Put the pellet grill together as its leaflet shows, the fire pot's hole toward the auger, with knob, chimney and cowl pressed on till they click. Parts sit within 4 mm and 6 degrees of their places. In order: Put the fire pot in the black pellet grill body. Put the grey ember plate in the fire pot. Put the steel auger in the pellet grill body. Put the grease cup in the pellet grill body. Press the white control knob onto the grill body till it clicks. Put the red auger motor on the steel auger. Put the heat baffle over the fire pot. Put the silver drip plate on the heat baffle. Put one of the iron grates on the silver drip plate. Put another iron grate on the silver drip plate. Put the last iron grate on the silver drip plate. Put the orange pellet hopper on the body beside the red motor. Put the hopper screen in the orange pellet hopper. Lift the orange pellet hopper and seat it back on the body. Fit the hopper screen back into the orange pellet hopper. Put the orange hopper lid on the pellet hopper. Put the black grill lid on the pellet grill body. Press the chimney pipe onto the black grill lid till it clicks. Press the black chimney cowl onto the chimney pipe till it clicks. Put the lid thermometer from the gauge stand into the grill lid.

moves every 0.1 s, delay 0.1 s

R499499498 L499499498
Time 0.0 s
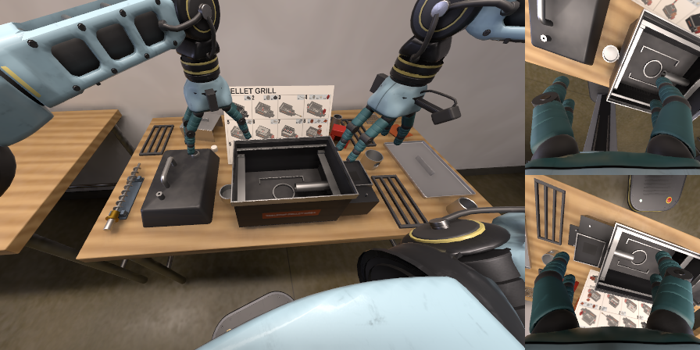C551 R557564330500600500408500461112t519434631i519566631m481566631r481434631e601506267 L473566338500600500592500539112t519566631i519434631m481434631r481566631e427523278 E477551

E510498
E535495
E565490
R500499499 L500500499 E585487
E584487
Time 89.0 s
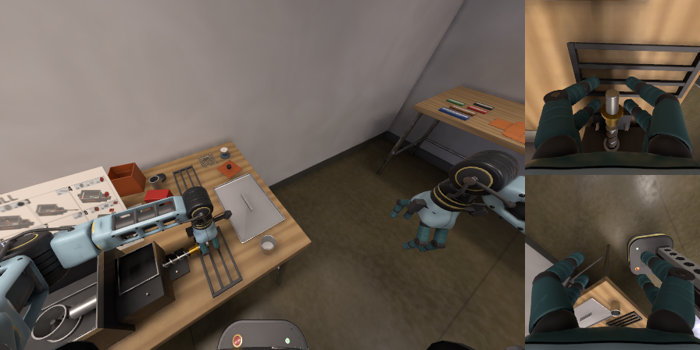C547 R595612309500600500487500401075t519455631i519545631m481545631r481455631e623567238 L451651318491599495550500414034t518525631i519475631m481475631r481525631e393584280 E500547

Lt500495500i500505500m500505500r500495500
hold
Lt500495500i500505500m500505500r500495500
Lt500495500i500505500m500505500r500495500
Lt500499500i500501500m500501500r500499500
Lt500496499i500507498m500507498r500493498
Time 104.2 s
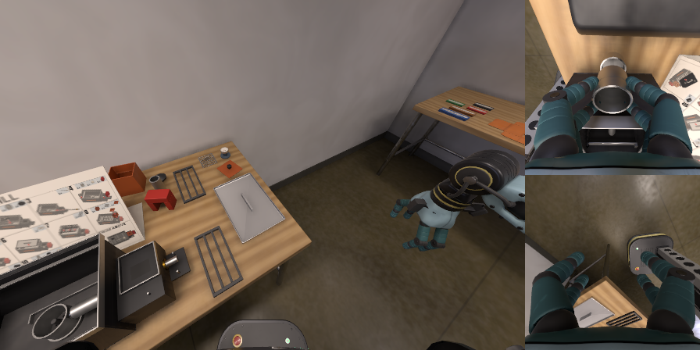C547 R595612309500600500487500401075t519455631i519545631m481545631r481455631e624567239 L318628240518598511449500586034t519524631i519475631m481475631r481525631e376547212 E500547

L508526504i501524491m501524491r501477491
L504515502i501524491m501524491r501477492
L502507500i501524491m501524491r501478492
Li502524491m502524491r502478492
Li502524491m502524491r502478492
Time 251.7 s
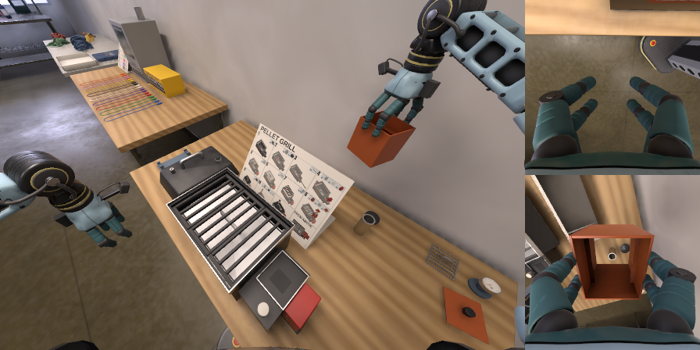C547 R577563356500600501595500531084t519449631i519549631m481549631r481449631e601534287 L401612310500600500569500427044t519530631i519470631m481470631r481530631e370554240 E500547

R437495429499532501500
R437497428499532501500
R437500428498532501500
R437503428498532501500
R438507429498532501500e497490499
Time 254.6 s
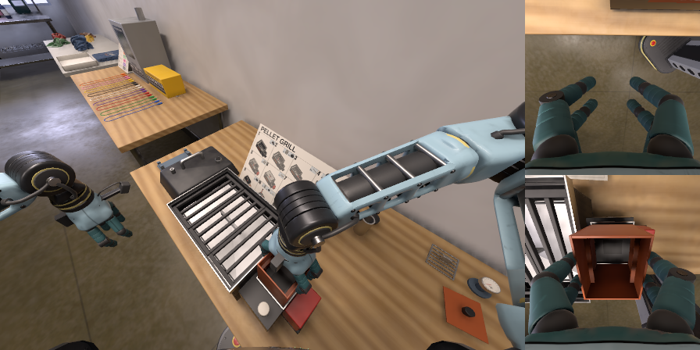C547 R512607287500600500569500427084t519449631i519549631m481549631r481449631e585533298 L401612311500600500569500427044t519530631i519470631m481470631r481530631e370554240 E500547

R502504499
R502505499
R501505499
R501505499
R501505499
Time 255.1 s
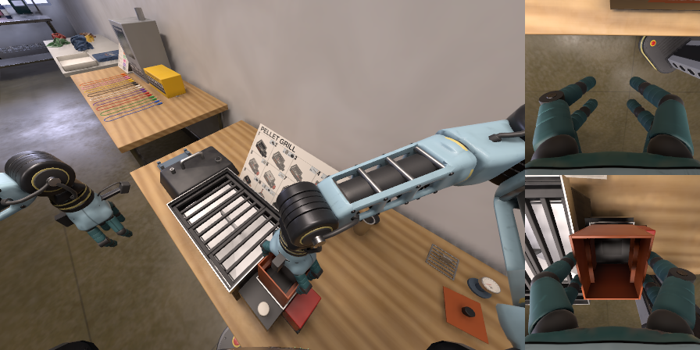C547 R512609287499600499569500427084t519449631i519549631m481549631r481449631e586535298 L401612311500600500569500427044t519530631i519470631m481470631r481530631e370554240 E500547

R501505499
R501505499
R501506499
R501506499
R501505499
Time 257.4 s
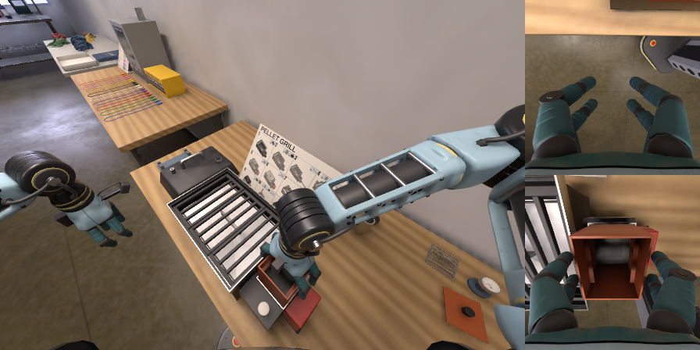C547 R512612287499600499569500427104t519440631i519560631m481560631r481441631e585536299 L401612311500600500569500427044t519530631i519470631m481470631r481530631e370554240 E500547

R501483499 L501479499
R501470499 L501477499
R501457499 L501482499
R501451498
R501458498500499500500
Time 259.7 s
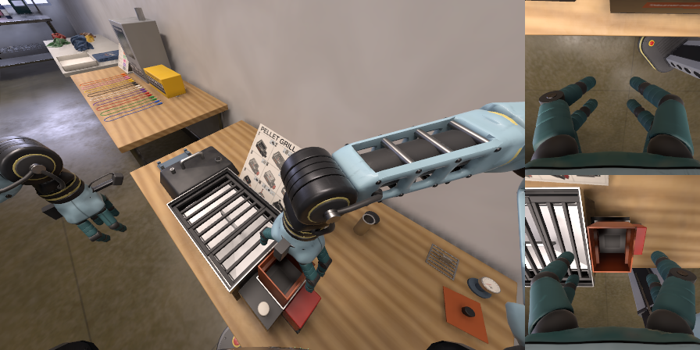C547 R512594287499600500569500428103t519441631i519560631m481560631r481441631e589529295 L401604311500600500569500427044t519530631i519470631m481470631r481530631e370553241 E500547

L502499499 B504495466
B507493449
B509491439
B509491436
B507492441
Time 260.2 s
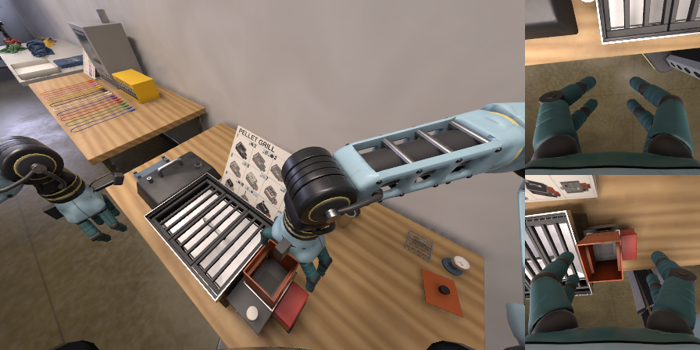C547 R513594287499600500569500428103t519441631i519560631m481560631r481441631e591529293 L401604311500600500569500427044t519530631i519470631m481470631r481530631e371553244 E500547

B506493452
B504496470
hold
hold
hold
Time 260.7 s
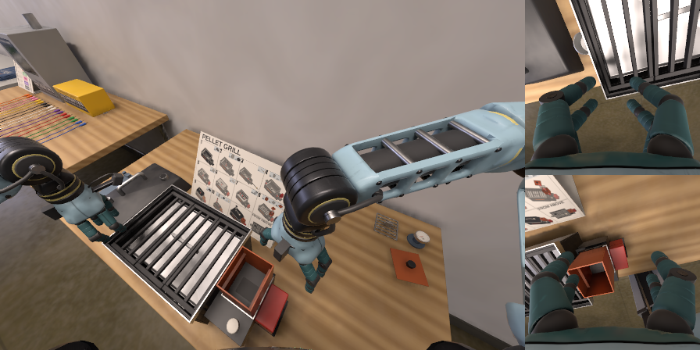C547 R512594287499600500569501428103t519441631i519560631m481560631r481441631e588529295 L401604311500600500569500427044t519530631i519470631m481470631r481530631e369553240 E500547

hold
hold
hold
hold
hold
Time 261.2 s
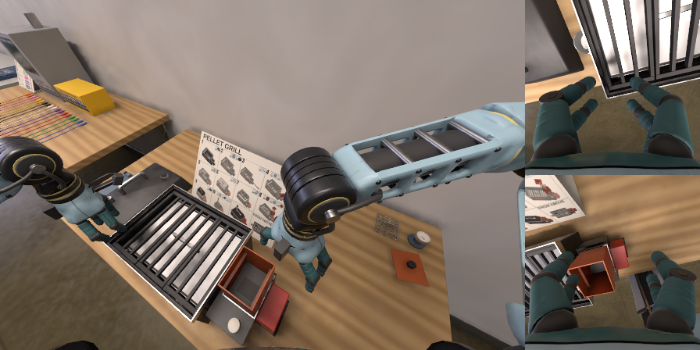C547 R512594287499600500569500428103t519441631i519560631m481560631r481441631e588529295 L401604311500600500569500427044t519530631i519470631m481470631r481530631e370553241 E500547

R503501500500499500500t500503500i500497500m500497500r500503500
R508503502500497500500t500512500i500488500m500488500r500512500
R519508507499492501500
R532513513498486502500t500511500i500489500m500489500r500511500
R549521520497478502500t500511500i500489500m500489500r500511500
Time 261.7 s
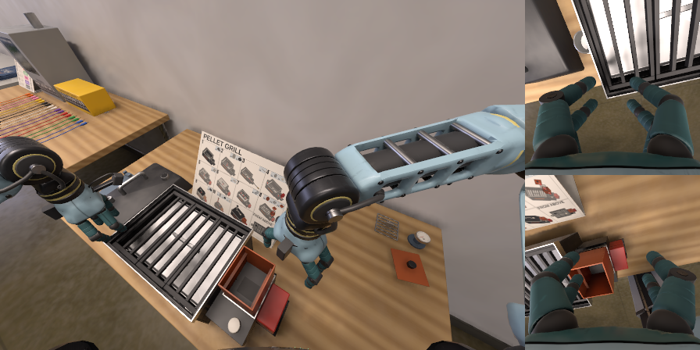C547 R515595288499600499572500431082t519452631i519550631m481550631r481450631e593531293 L401604311501600500569500427044t519530631i519470631m481470631r481530631e370553241 E500547

R563527526497471502500t500512500i500489500m500489500r500511500
R573532530497466502500t500511500i500489500m500489500r500511500
R578535533496464502500t500512500i500489500m500489500r500511500
R580536534496463501500t500512500i500488500m500488500r500512500
R581536534496462500500t500512500i500488500m500488500r500512500e530520455
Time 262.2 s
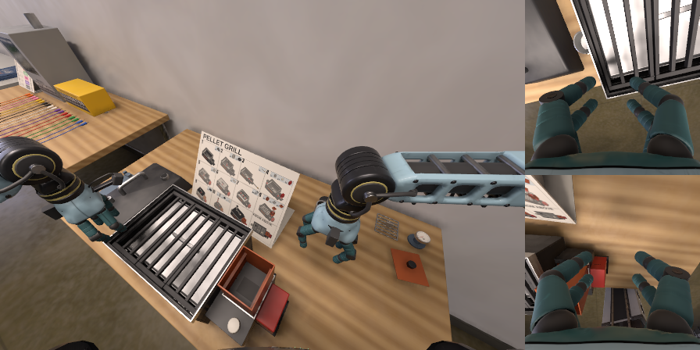C547 R538606299496600493593501463049t519469631i519535631m481535631r481466631e614545276 L401604311501600500569500427044t519530631i519470631m481470631r481530631e370553240 E500547

R581536534496462500500t500506500i500488500m500488500r500512500
R582536534496462499500t500505500i500494500m500494500r500506500
R582536535496462499500i500494500m500494500r500505500
R582536535496462498500t500506499i500493498m500493498r500506498
R581536535496461497500t500501499i500498499m500498499r500502499
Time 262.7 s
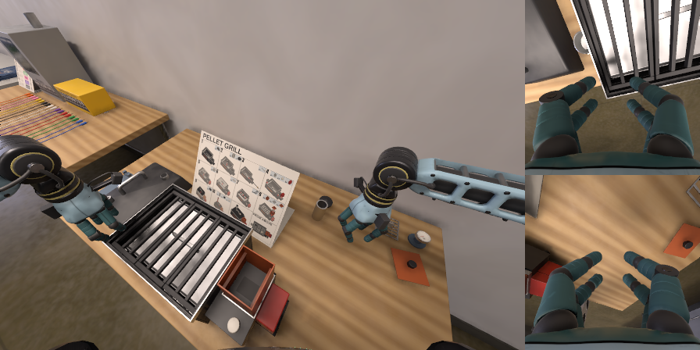C547 R569619312500599486599502512026t519480631i519522632m481522631r481478631e620550264 L401604311501600500569500427044t519530631i519470631m481470631r481530631e370553241 E500547

R581536535496461497500t500499500m500499500r500501500
R581536534496461496500e495505511
R581536535497462496500e493504516
R580535535497462496500
R577534533498463496500
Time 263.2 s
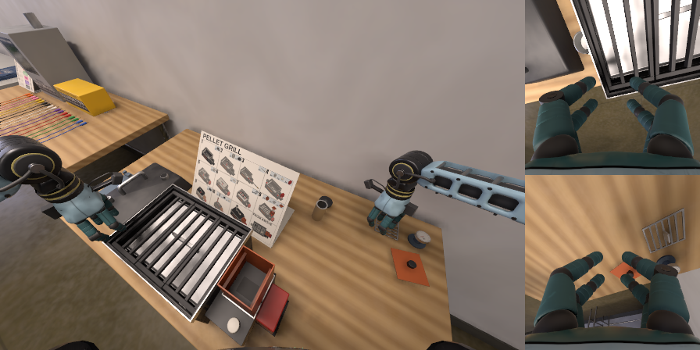C547 R596632323509598482584502554025t519480631i519520631m481520631r481480631e619552266 L401604311500600500569500427044t519530631i519470631m481470631r481530631e370553241 E500547

R568529530498467495500
R557524525499472496500
R540516518500480496500
R525510512501487497500
R513504506
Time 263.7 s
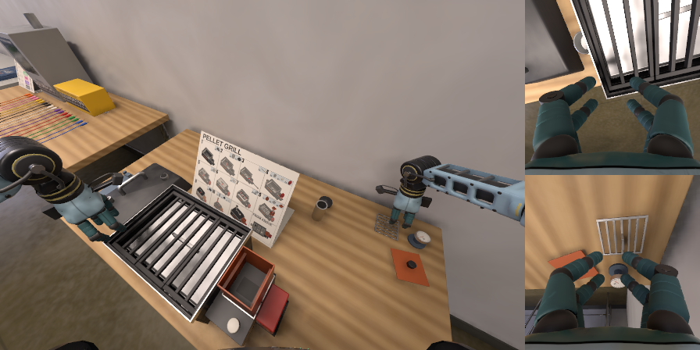C547 R622643334520597484555502584025t519480631i519520631m481520631r481480631e615556274 L401604311500600500569500427044t519530631i519470631m481470631r481530631e369553240 E500547

hold
R502500501
hold
hold
hold
hold
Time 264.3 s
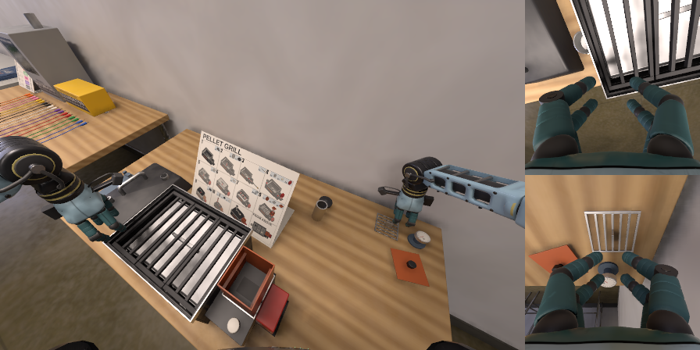C547 R624644335522597487551500586025t519480631i519520631m481520631r481480631e615556274 L401604311500600500569500427044t519530631i519470631m481470631r481530631e370553240 E500547

hold
hold
R499499499
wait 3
R499502499t500505500i500496501m500496500r500504500
R499506499
R499515500i500496500
R499524500t500504499i500494498m500494498r500506498
R500529500501500501500t500501500i500498500m500499500r500501500
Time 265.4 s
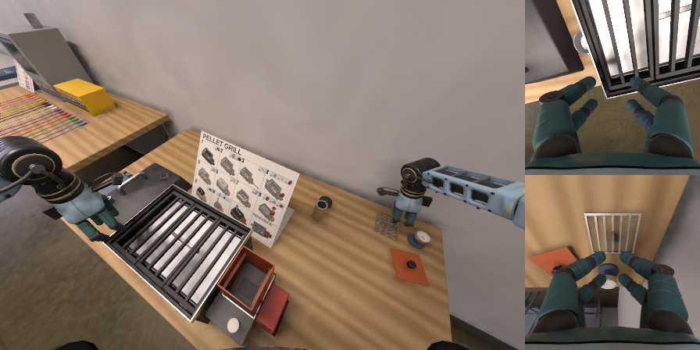C547 R624647336522597486551500586016t519484631i519517631m481516631r481484631e614558276 L401604311500600500569500427044t519530631i519470631m481470631r481530631e370553240 E500547

R499529499
R500522499
R500514499t500499500
R500507499
hold
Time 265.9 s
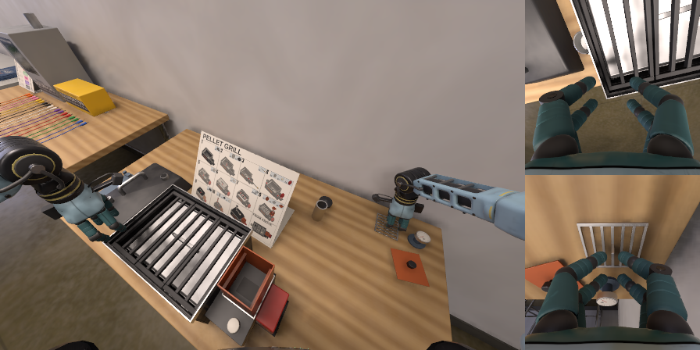C547 R624656336522597487551500586014t519485631i519515631m481515631r481485631e612561278 L401604311500600500569500427044t519530631i519470631m481470631r481530631e370553240 E500547

hold
hold
hold
Rt500505500i500495500m500495500r500505500
hold
Rt500505500i500494500m500495500r500505500
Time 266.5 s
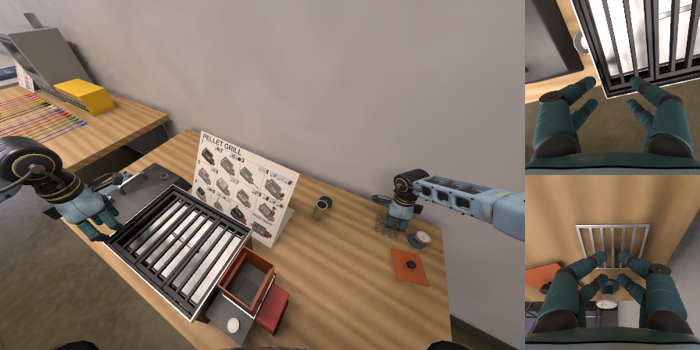C547 R624656336522597487551500586010t519487631i519513631m481513631r481487631e612562278 L401604311500600500569500427044t519530631i519470631m481470631r481530631e370553240 E500547

Rt500505500i500494500m500495500r500505500
Rt500505500i500494500m500495500r500505500
Rt500505500i500497500m500495500r500505500
R500499499t500503498i500494497m500496498r500504498
R500498499t500508496i500485493m500488494r500512494
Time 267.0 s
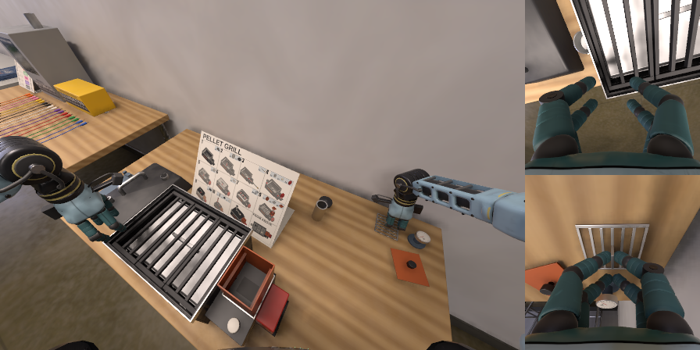C547 R624656336522597487551500586001t519492632i519509632m481507631r481493631e612561278 L401604311500600500569500427044t519530631i519470631m481470631r481530631e370553240 E500547

R500491499t500514492i500477486m500480488r500519488
R498481499t500515492i500476486m500479487r500521487
R492468496t500516492i500476486r500521488
R482457492m500479488
R468451485
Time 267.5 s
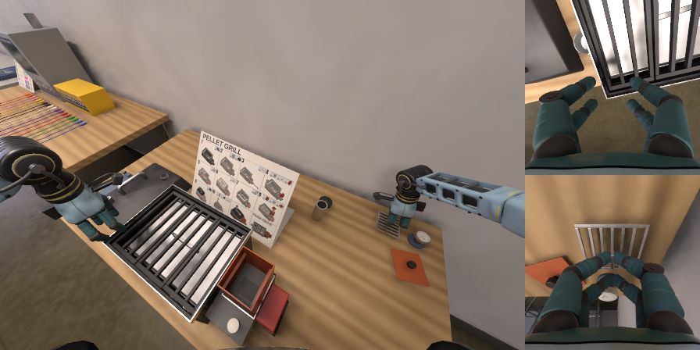C547 R622649335522597488551500586000t519493631i519507631m481505630r481495630e614558275 L401604311500600500569500427044t519530631i519470631m481470631r481530631e369553240 E500547

R452451478499500500500
R438454472e511482484
R428458468e506486489
R423460465e502488495
R420462464e498489503
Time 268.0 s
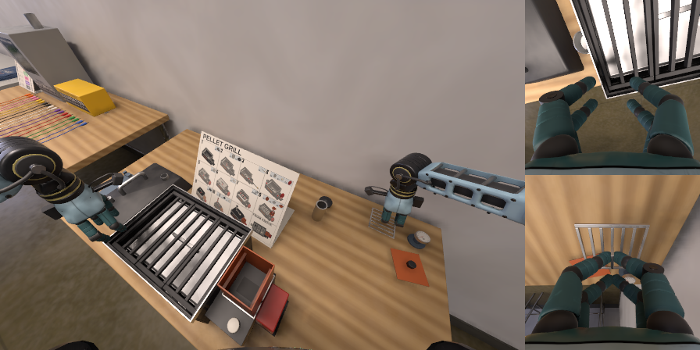C547 R600632326522597488551499586000t519493631i519507631m481505630r481495630e618552268 L401604311500600500569500427044t519530631i519470631m481470631r481530631e370553241 E500547

R420462463
R419463463
R419463463
R419463463
R419463463e472482538
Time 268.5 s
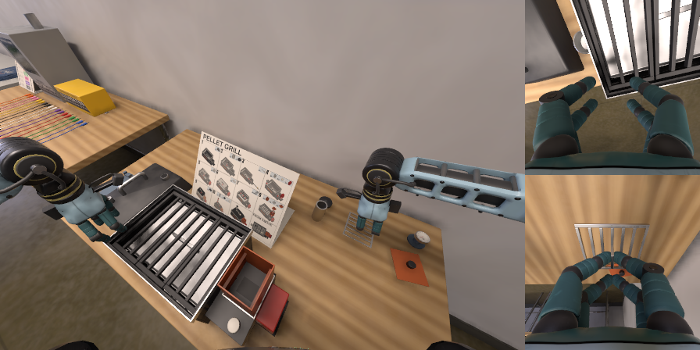C547 R569618313522597488551499586000t519493631i519507631m481505630r481495630e615548273 L401605311500600500569500427044t519530631i519470631m481470631r481530631e370553241 E500547

R419463463
R420463463499501500500
R420463463
R420463463
R419464463e434476542
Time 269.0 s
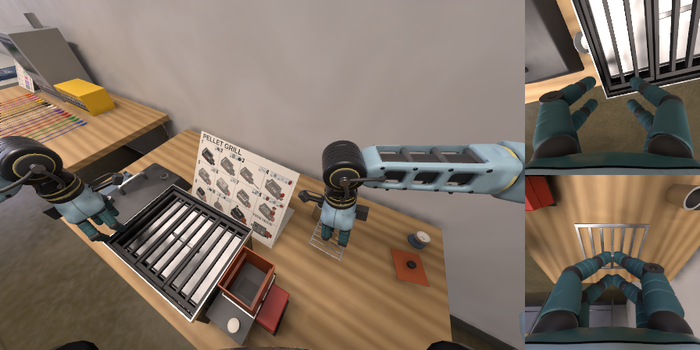C547 R539604301523597488551499586000t519493631i519507631m481505630r481495630e600540290 L401604311500600500569500427044t519530631i519470631m481470631r481530631e370553241 E500547

R419464462e428475537
R419464462e423474530
R420465462e421478523
R422469463e420480515
R430481466e427487509
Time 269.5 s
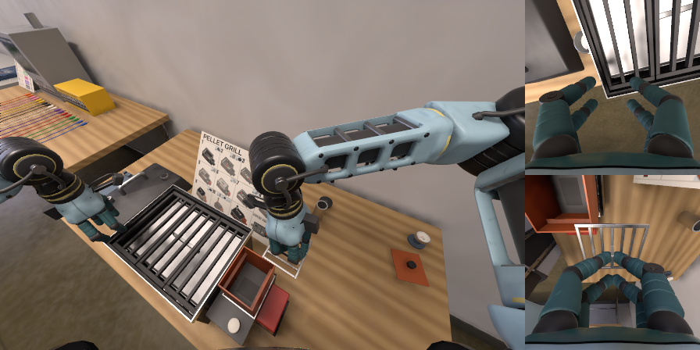C547 R509591288523597488552499586000t519493631i519507631m481505630r481495630e572531302 L401605311500600500569500427044t519530631i519470631m481470631r481530631e370553240 E500547

R442499472
R458517479
R474532486
R486534492
R494528495
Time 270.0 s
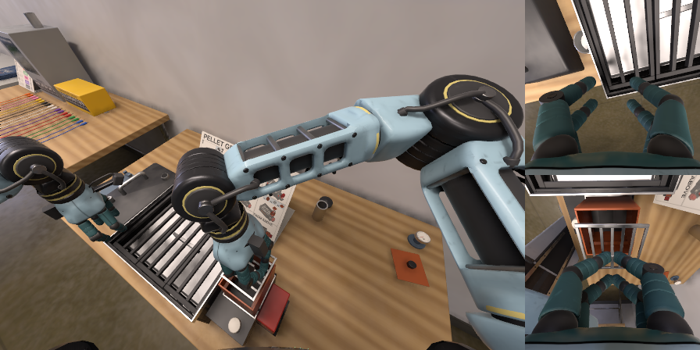C547 R493596281523596487552500586000t519493631i519507631m481505630r481495630e555532304 L401604311500600500569500427044t519530631i519470631m481470631r481530631e370553241 E500547

R498518497
hold
hold
hold
hold
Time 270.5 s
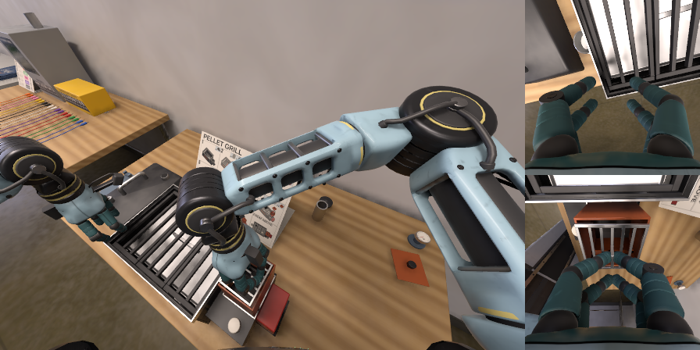C547 R492600281522597487552500586000t519493631i519507631m481505630r481495630e553534305 L401604311500600500569500427044t519530631i519470631m481470631r481530631e370553241 E500547

hold
hold
R501500499
R502500499
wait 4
R501500499501499499500
R501501499501498498500
R502501498502497497500
R502501498502497497500
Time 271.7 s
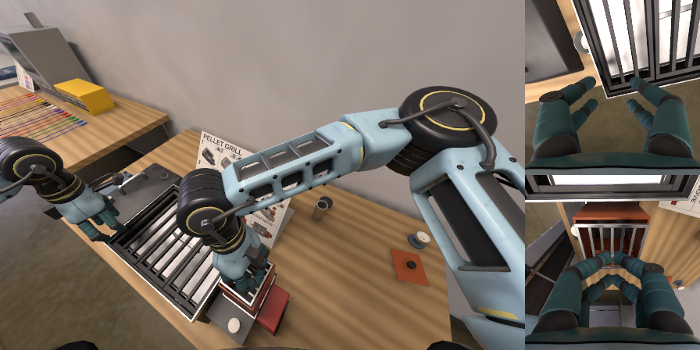C547 R492601281523596487551499586000t519493631i519507631m481505630r481495630e552534304 L401604311500600500569500427044t519530631i519470631m481470631r481530631e370553241 E500547

R501503498502498497500
R501505499
R501506499
R501507499
R501507499
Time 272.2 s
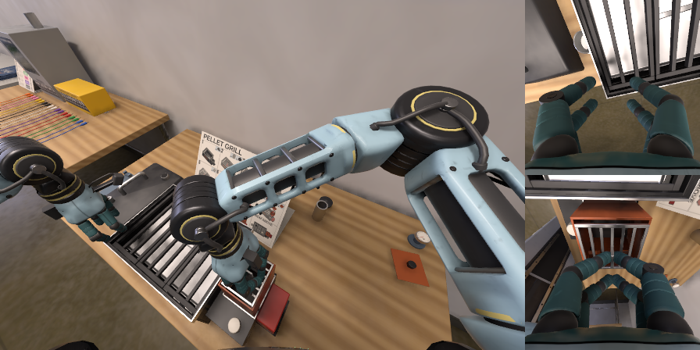C547 R492602281526596489549496587000t519493631i519507631m481505630r481495630e551534304 L401604311500600500569500427044t519530631i519470631m481470631r481530631e370553241 E500547

R501507499
R501507499
R501507499
R501507499
R502507499
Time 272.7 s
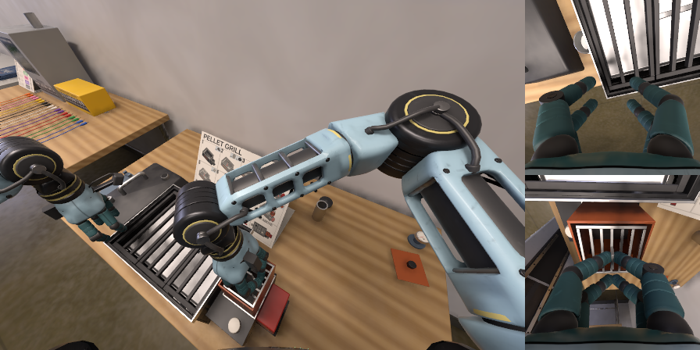C547 R492605281527596490549496587000t519493630i519507631m481505630r481495630e550535305 L401604311500600500569500427044t519530631i519470631m481470631r481530631e370553241 E500547

R502508499
R502508499
R502508499
R501507499
R501507499
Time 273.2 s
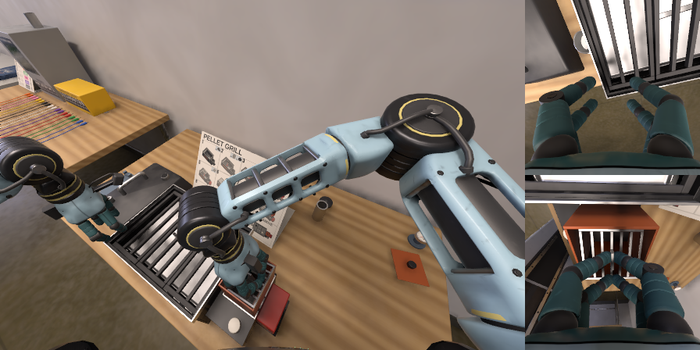C547 R492608281527596489549496587000t519493630i519507631m481505630r481495630e550537305 L401604311500600500569500427044t519530631i519470631m481470631r481530631e370553241 E500547

R501507499
R502507499
R502508498
R502508498
R501508499
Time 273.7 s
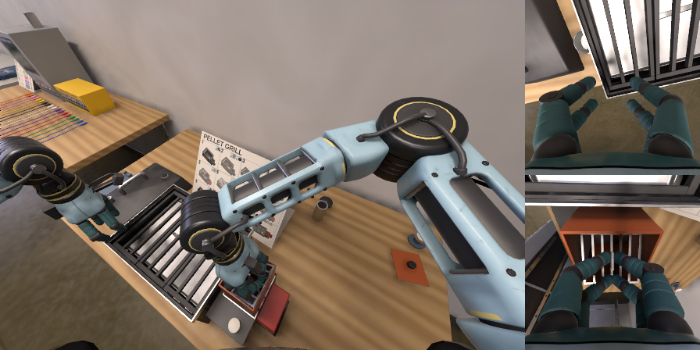C547 R492611281527596489549496587000t519493630i519507631m481505630r481495630e549538305 L401604311500600500569500427044t519530631i519470631m481470631r481530631e370553241 E500547

R501505499
hold
hold
hold
Rt500511495i500481490m500484492r500516492
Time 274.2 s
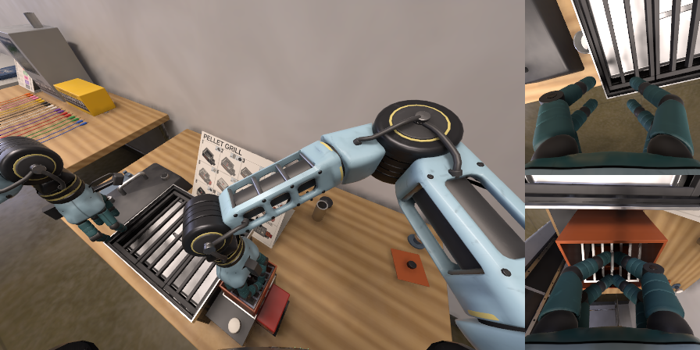C547 R492612281526596490549496587000t519493631i519507631m481505630r481495630e549538305 L401604311500600500569500427044t519530631i519470631m481470631r481530631e370553240 E500547

Rt500504498i500493497m500494497r500506497
Rt500499500i500501500m500501500r500499500
Rt500497500i500503500m500503500r500497500
Rt500495500i500505500m500505500r500495500
Rt500493500i500507499m500507500r500493500
Rm500507500r500491500
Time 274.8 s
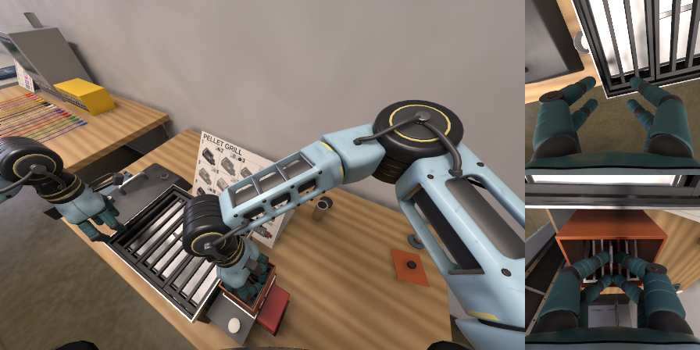C547 R492612281526596490549496587007t519488631i519511631m481509630r481491630e549538305 L401604311500600500569500427044t519530631i519470631m481470631r481530631e370553240 E500547

Rt500497500i500503500m500505501r500492501
Rr500493501
Rr500494501
R501496498r500494502
R501487498r500494502
R502475498
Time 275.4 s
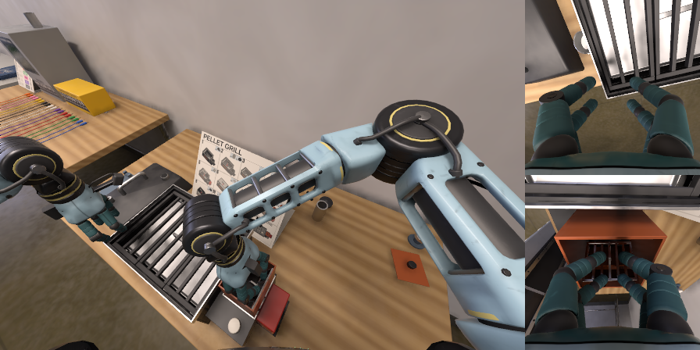C547 R492612281526596490549496587015t519484631i519516631m481515631r481484630e549538305 L401604311500600500569500427044t519530631i519470631m481470631r481530631e370553240 E500547

R504459499500501501500
R508449502500503501500r500502500e515474494
R519452506500507501500r500504500e529477495
R532463510501513501500r500504499e543482495
R549484516501520502500e562493494
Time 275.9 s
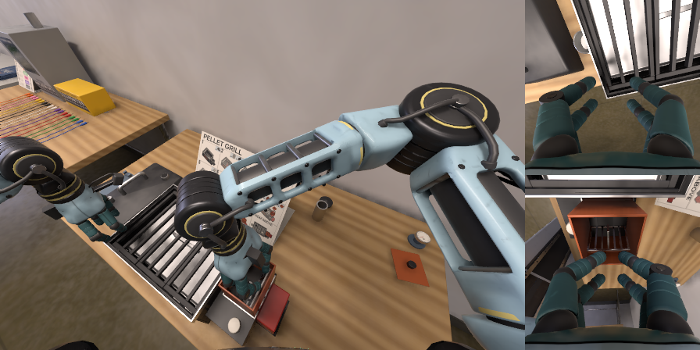C547 R495597282525596489552496585015t519484631i519516631m481515631r481483632e557530304 L401604311501600500569500427044t519530631i519470631m481470631r481530631e370553241 E500547

R563503522502527503500
R574518526502531503500
R579527527503534503500
R582531527503535502500
R582532526503535502500
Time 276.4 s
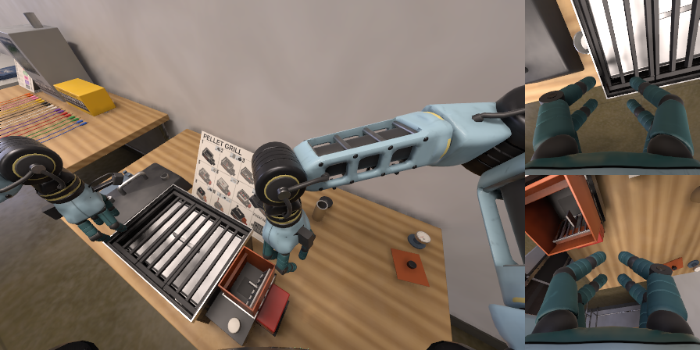C547 R519599290515598484579497561015t519484631i519516631m481515631r481484631e589534296 L401604311501600500569500427044t519530631i519470631m481470631r481530631e370553240 E500547

R583533526504535502500e577523444
R583533526504536502500
R583534524505536501500
R584534521505537501500
R584536514506538500500
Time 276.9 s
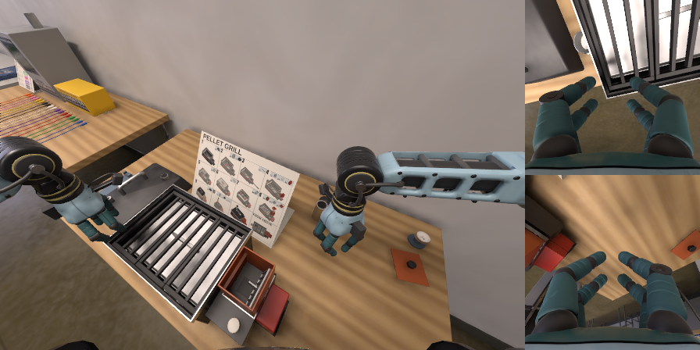C547 R549612301504599484598499519015t519484631i519516631m481515631r481484631e615544273 L401604311501600500569500427044t519530631i519470631m481470631r481530631e370553240 E500547

R584538507506540499500
R584540498506542498500
R584541493506543498500
R584541488506544497500
R584541487506544497500
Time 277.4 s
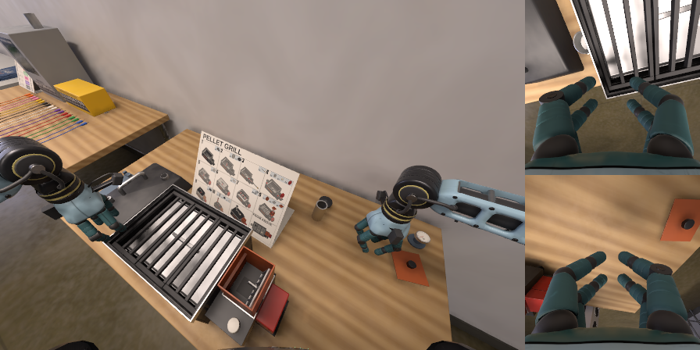C547 R576624303497599489596500473015t519484631i519516631m481515631r481484631e624552251 L401604311501600500569500427044t519530631i519470631m481470631r481530631e370553241 E500547

R583541487506544496500e500512446
R580540487505542496500e498510458
R571536488504538495500e498505471
R559530489503532496500e498502482
R542521492502523496500e499500491
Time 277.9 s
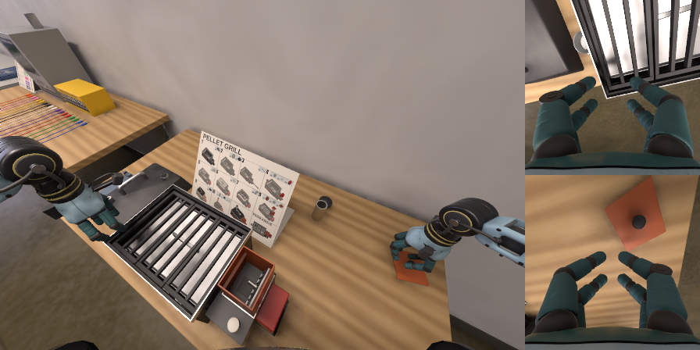C547 R608640299497600498564500423015t519484631i519516631m481515631r481484631e624557231 L401604311500600500569500427044t519530631i519470631m481470631r481530631e369553241 E500547

R528513494502514497500e499500495
Re500499498
R507503497501503499500
hold
hold
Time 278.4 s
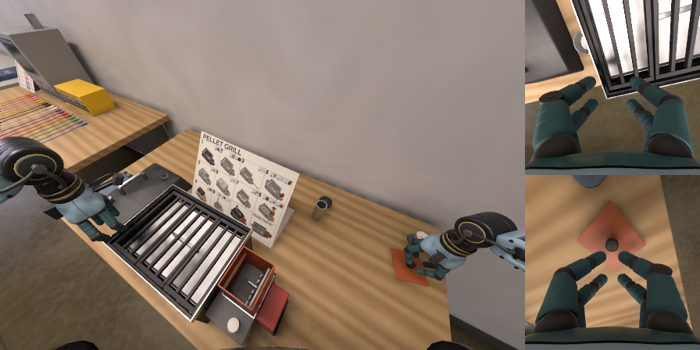C547 R617645298500600500551500414015t519484631i519516631m481515631r481484631e624557229 L401604311500600500569500427044t519530631i519470631m481470631r481530631e370553241 E500547

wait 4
R499499499
hold
R499499500
hold
hold
hold
B496502500
